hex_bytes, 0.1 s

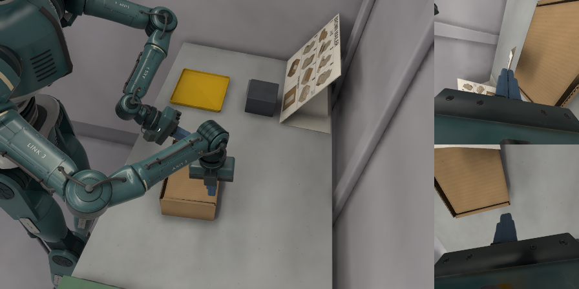R 58 864 651, 7 100 1, 99 -7 -10, 0. L 0 844 813, 88 47 -10, -46 88 4, 0. Base. Camera 1016, 6 72 69, 100 -8 0

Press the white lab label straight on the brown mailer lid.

8068047FD800800800FF88B58407DA800800800FDC800800800
